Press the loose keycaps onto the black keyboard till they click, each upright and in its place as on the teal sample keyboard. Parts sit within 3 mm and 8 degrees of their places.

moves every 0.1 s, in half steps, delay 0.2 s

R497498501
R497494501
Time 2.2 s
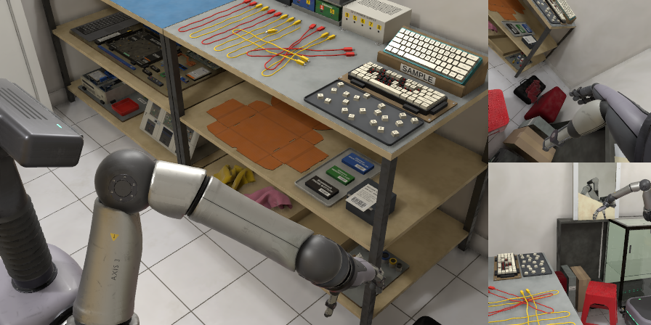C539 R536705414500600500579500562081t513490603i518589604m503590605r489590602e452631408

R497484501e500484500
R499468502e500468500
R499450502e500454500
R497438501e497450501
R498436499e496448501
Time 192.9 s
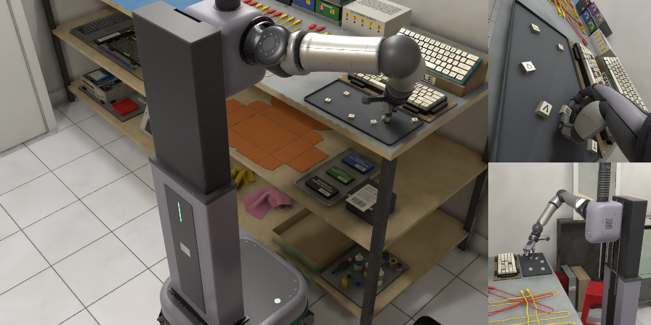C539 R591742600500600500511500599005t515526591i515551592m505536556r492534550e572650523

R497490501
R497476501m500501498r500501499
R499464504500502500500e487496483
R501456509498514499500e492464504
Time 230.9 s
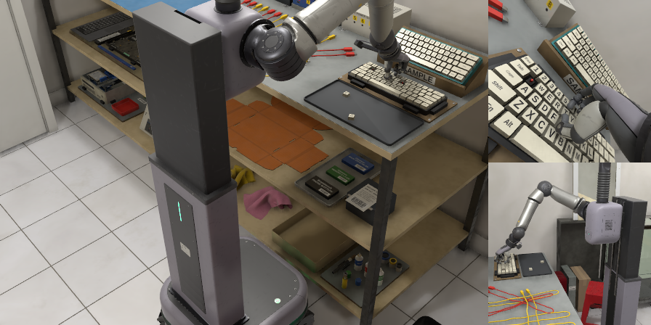C539 R605736647500600500578500563008t515524590i515551592m506538553r492536547e568634590

Rt500501500r500499503
hold
hold
R498500499500510500500t500499500i500501500
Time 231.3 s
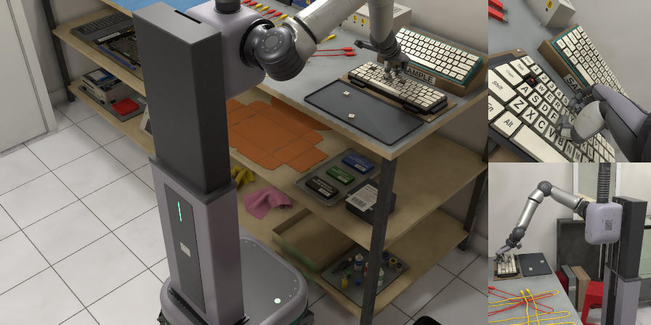C539 R605736647500600500578500563010t515523590i514555592m506536557r492535550e568634590

R498500499500520500500t500504500i501497500m500500505r500499506
R496500499500518500500t500502499i501497499r500499505
Rt500504499i501496499m500500502r500500502
Rt500503499i500497499m500500497r500500498
Rt500503499m500500497
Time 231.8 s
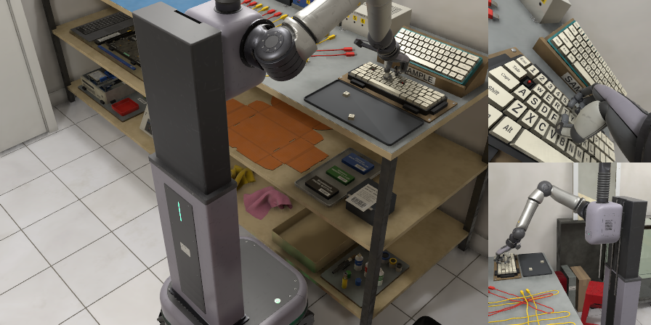C539 R605737646500600500583500556007t515525590i515553591m506536561r492534554e567634591

Ri500498499m500500497r500500498
Rt500498501i500501501m499500504r500500503
Rt500500501i500498500m500500503r500500502
Rt500501500m500500502r500500501
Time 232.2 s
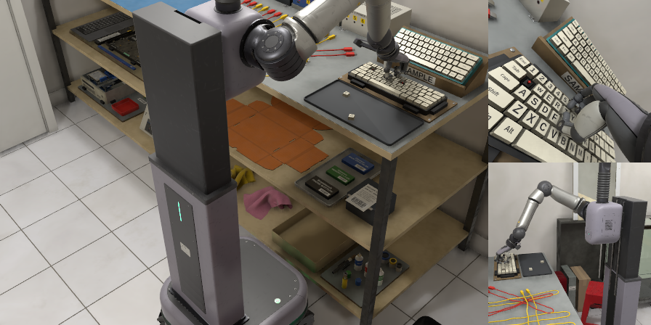C539 R605737646500600500583500555002t515528589i515550590m506536558r492534552e566634591

Rt500501500i500499500
Rt500498500i500503500m500500501r500500501
Rt499496501i499505501r500500502
Rm500500502
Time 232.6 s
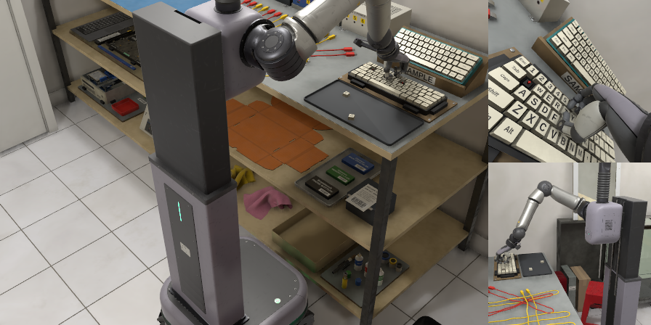C539 R605737646500600500583500556002t515528589i515549591m506536560r492534554e566633591

Rt499497501
Rt500497501i500502500
Rt500499500
Ri500502500
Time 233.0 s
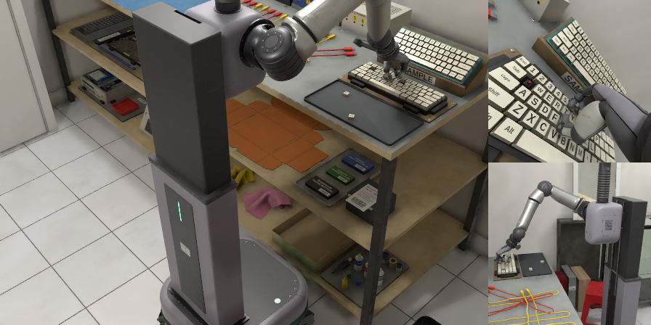C539 R605737646500600500583500556007t514525590i515554592m506536562r492534555e566633591

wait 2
R499500502500494500500t500499500i499502500
R499500502501488498500t500503500i500497500
R499500502501488498500t500502499i500498499m500500499
Rt501504499i501496499m500500498r500500498
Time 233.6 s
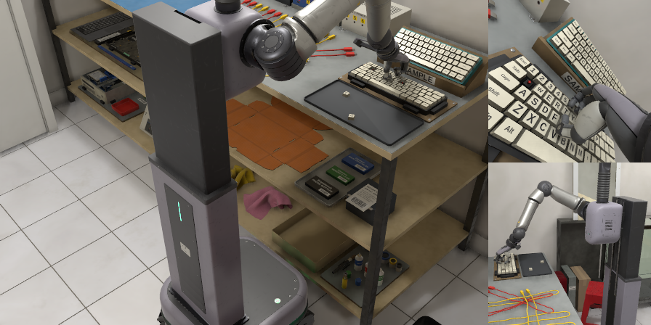C539 R605737646500600500583500556009t514524590i515556591m506536562r492534555e567634591

Rt501503499m500500497
Rm500500497r500500497
R497498501t500503499i500498499m500500497
Ri500498500m500500497r500500498
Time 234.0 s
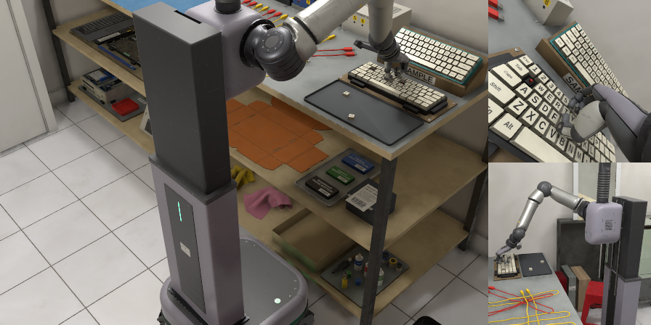C539 R605737646500600500580499560006t515526590i515553591m506536561r492534554e568634590

Rt500503499r500500498
Rm500500497r500500498
Rt501504499i500498500r500500498
hold
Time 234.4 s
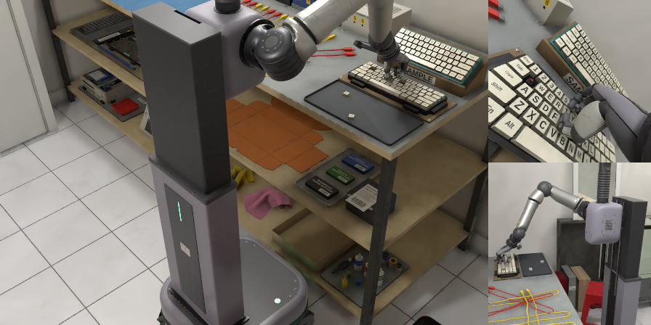C539 R605737646500600500580499560004t514527590i515551590m506536557r492534552e568634589

Rt501502499i500499500m500500501r499500500
Rt500499500i499503501m500500505r500500503
Rt500497500i499505501m500499506r500500505
Ri499506501m500500505r500500505
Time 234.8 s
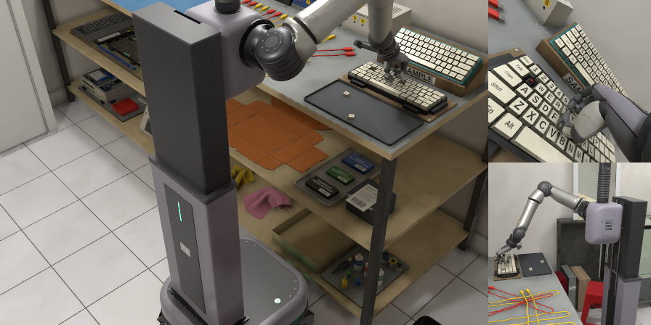C539 R605737646501600500580499560003t514527590i515549590m506536555r492534550e568634589

Rt500497501m500501503
hold
Rt500499500
Ri500501501
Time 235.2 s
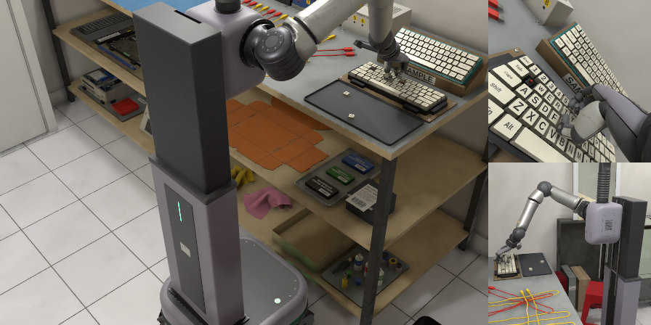C539 R605737647501600500580499560009t514524590i515555591m506536562r491534555e568634589

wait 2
R496492499
R496486499t500504500i500496500
R496486499497500501500i500495500
R496490499i500495500
Rt500502500i500495500
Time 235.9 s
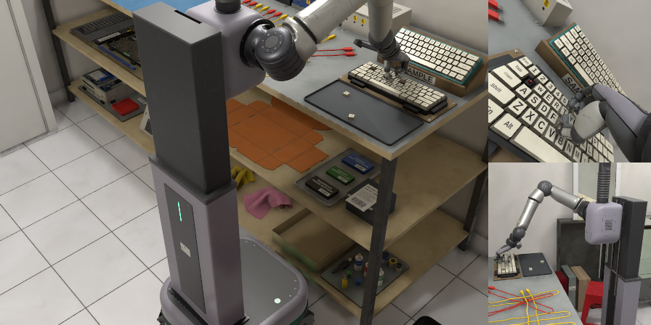C539 R605735646500600500580499560007t514525590i515554592m506537562r491534555e568633589

Ri500496500
Rt500501500
Rt500502500
Rt500499500i500499499
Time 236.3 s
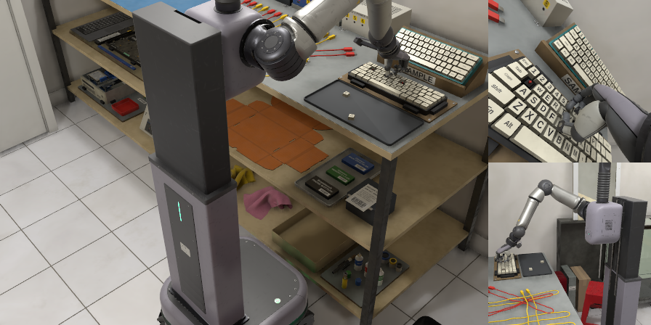C539 R604735646500600499580501560002t514528590i515548592m506537562r491534555e566632590

Rt500500499i500498499m500500499r500500499
Rt500502500i500500499m499500500r501500500
Rt500502500i500499500r500500499
Ri500499500m500500499r500500499
Rm500500498r500500498
R497500501t500501500i500501500m500500501r500500501
hold
R498502499
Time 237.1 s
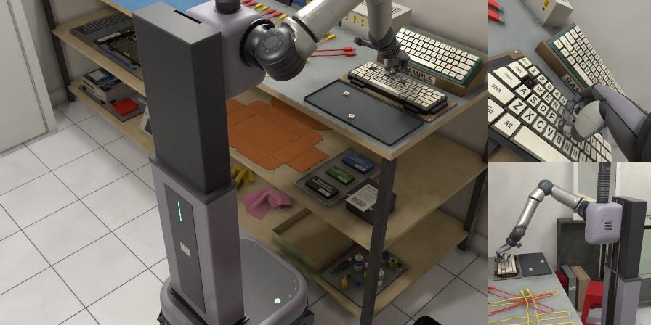C539 R604735646500600499580501560000t514530590i516546591m505537560r492534554e566632590

hold
R498502499
R497502501
R497506501
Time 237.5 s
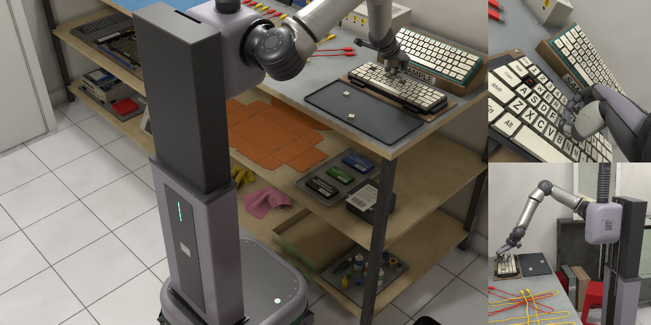C539 R605735646500600499580501560000t515531590i516548591m505537562r492534555e566632590

R497512501
R498518499
R496524499e511520500
R496530499500500500500i500500501m500500499r500500499e513524500
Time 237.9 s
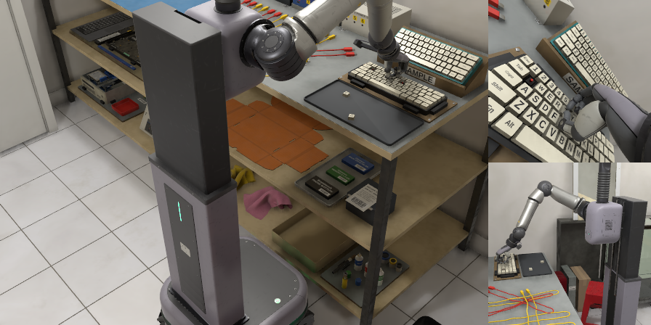C539 R605737646500600499580500560000t514531590i516547591m505537562r492534556e567633590

R496534499m500500498r500500498e513526500
R496534499e511522500
Rm500500498r500500498
hold
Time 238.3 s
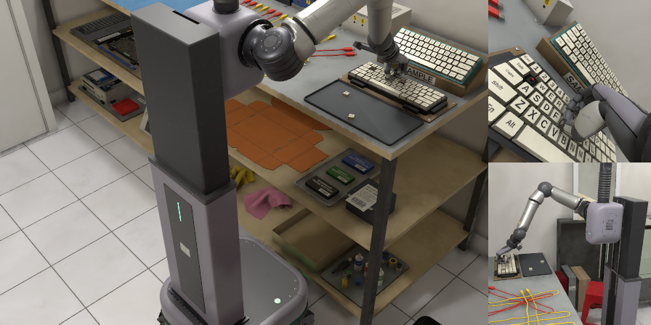C539 R605737646501600501580498560000t514532588i516546589m505537561r492534554e568635590

hold
R496514499i499502503
R496498499t501496503i499505503m500500501r500500501
R496484499t500492503i498508503m500500502r500500502
R494472498499502502500t500491503i498509503r500500503
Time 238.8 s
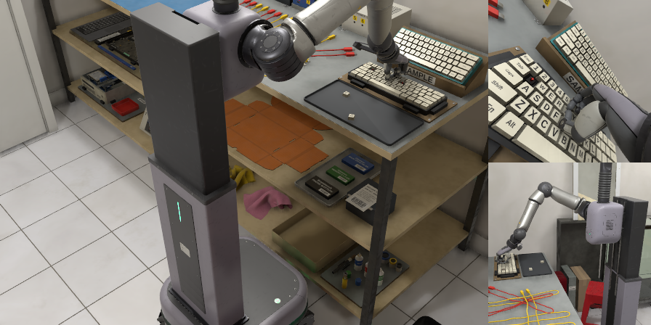C539 R605737646501600501580498560000t514532588i516546588m505537560r492534553e568635590

R480466480500514500500t500493501i499508501m500500502r500500502
R458468457500528500500i500503500e483458481
R433480427500548500500i500501500e485456471
R413490405500564500500
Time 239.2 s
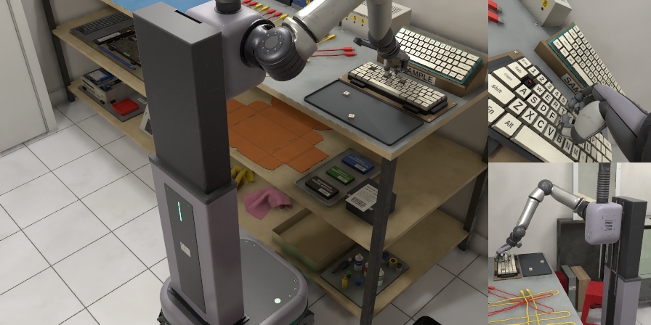C539 R604734645500600500581500558009t514524591i514555592m505537562r492534555e566631589

R401496392498574499500
R398498387498576499500
R398498387498576499500
R400498387498576499500
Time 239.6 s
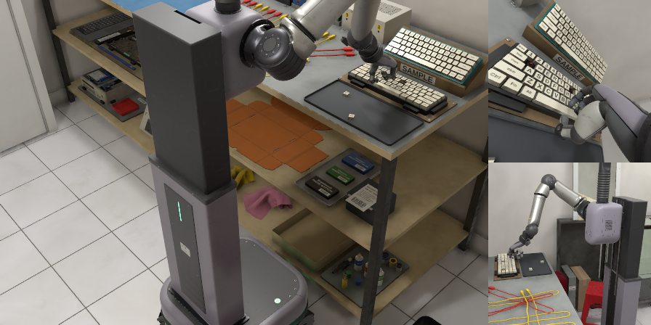C539 R590732630500600501596500527011t515523590i515556592m505537562r492534556e564624584

R411498400498568499500
R424500415498556499500
R446504442498540499500
R468506465497524501500
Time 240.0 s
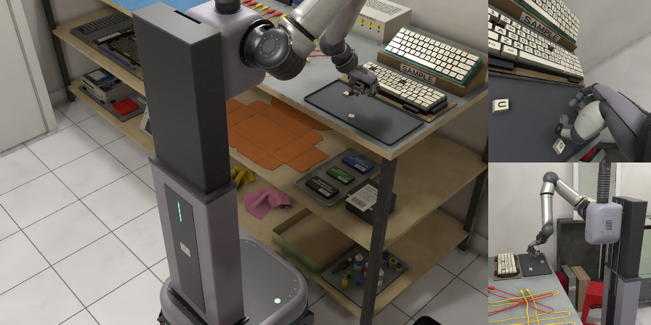C539 R574731611500600500598500482011t515523590i515556592m505537562r492534556e562621583

R485506484499512502500
R493504495
R496502499500502500500
hold
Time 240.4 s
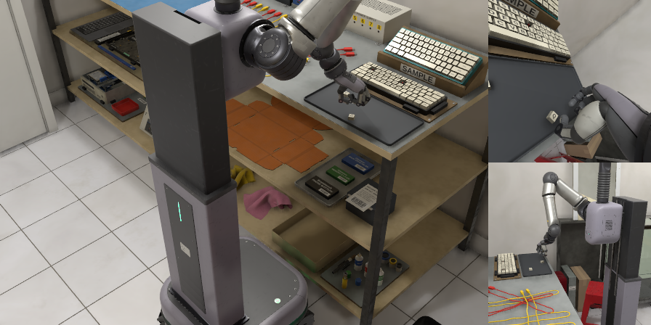C539 R567732602500600500593500464011t515523590i515556592m505537562r492534556e562621584

hold
R499524504e548548479
R499544502e578588467
R500554500500502500500e578600467
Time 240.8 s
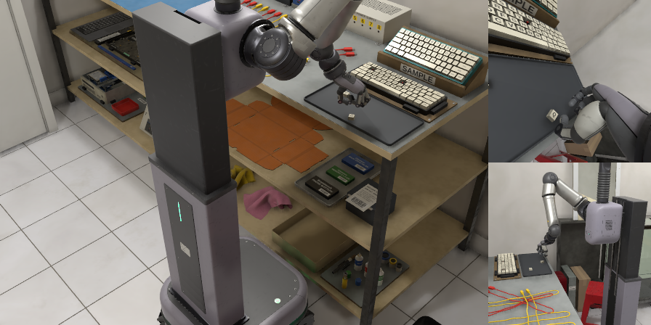C539 R566732602500600500593500464011t515523590i515556592m505537562r492534556e562622584

R503544499e551578478
R499528502e527550489
R496516501t500504500i500496500e515528495
Rt500505500i500495500
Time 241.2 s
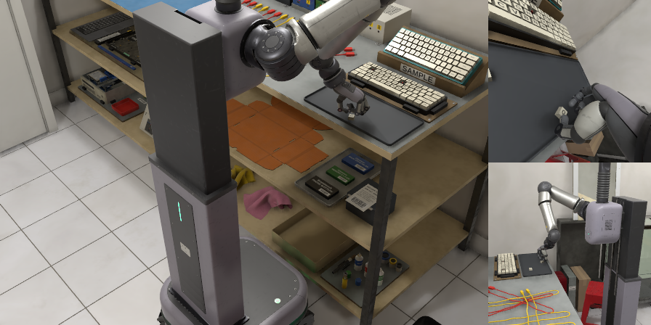C539 R567740602500600500593500463011t515523590i515556592m505537562r492534556e573636580

hold
Ri500497500
Rt500497500i500499500
Rt500500499i501497499m500500499r500500499
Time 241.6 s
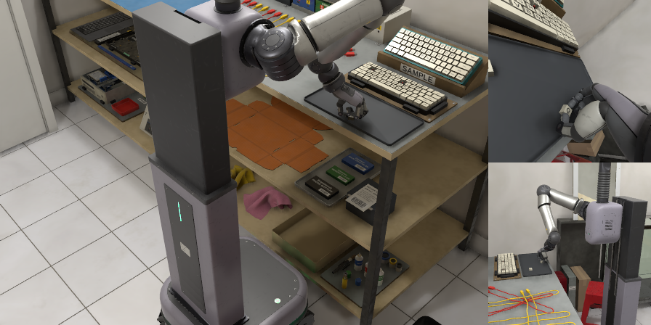C539 R566743602500600500593500463006t515526590i515552592m505537562r492534556e575640579

Rt500503498i501495497m500500497r500500497
R499498502t500506498i501493497
Rm500500497
Rt501506498m500500497r500500498
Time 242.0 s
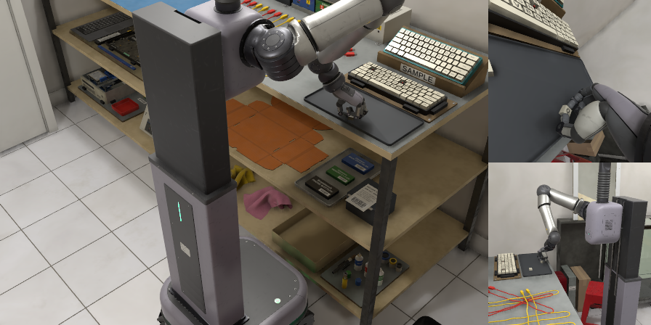C539 R566743602500600500593500463005t515526590i515551591m505537561r492534555e575640579

Rt501507497i501493497r500500498
Rm500500497r500500498
Rr500500498
hold
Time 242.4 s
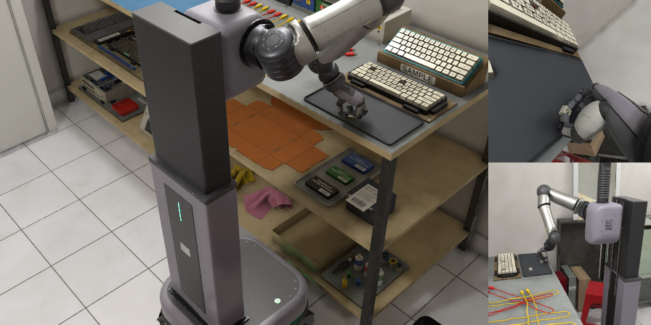C539 R566742602500600500593500463005t515526591i515550592m505537558r492534552e575640579

Rm500500498r500500498
R497496501
R497490501
R497476501m500501498r500501499
R501462504500498500500
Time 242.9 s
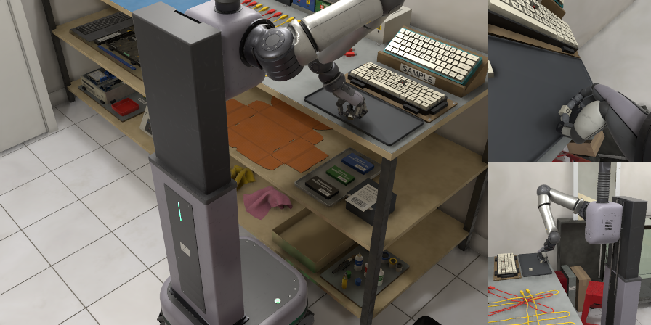C539 R566742602500600500593500463005t515526591i515550592m505537555r492534549e575640579

R509448522500488500500
R519444547500476500500
R533458580500460500500r500501499
R543480605500446500500e490490509
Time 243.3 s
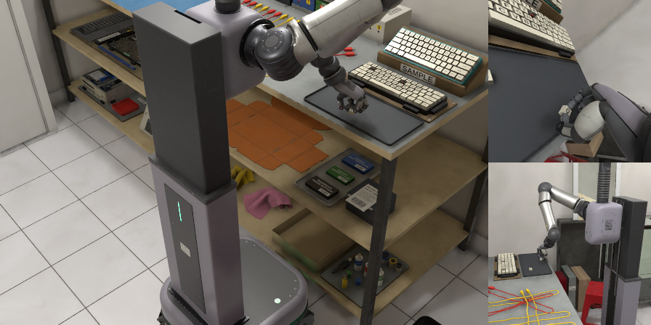C539 R567737603500600500594500465006t515526591i515550592m505538553r492535548e574635576

R553494619500438500500
R555498624500436500500
R555498624500436500500
R553500623500436500500
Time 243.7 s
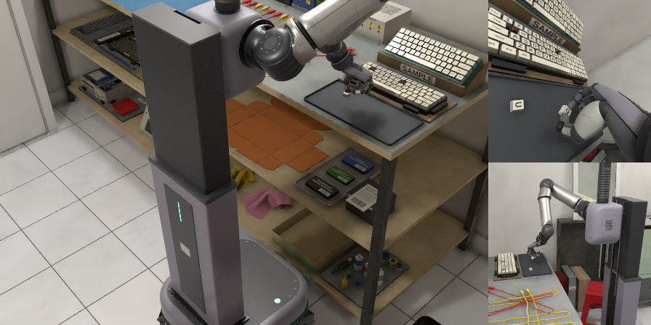C539 R574732620500600500600500493006t515526591i515550592m505538553r492536547e572631577

R553500625503436499500
R551500623503438499500
R548498609503444499500
R539500591500454500500
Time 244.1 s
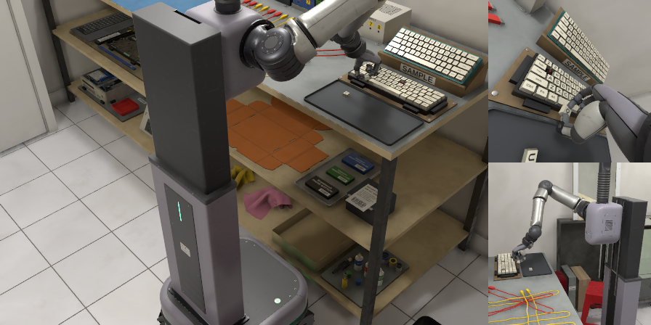C539 R584732642500600499595501532006t515526591i515550592m505538553r492536547e571634583

R526504563502468501500
R514508539502480501500
R505508517
hold
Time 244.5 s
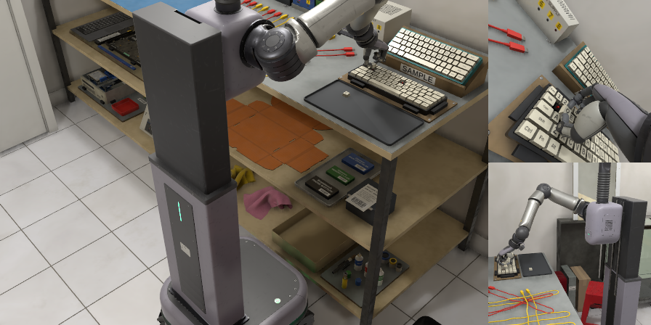C539 R591732659500600499582500558006t515526591i515550592m505538553r492536547e570638589

hold
R498500499
hold
hold
hold
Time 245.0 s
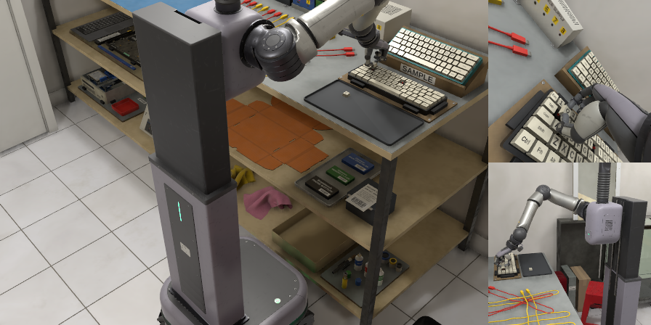C539 R592733661500600500579500561006t515526591i515550592m505538553r492536547e570639590

R498506499
R498512499
R498516499
R498514499
R497510501
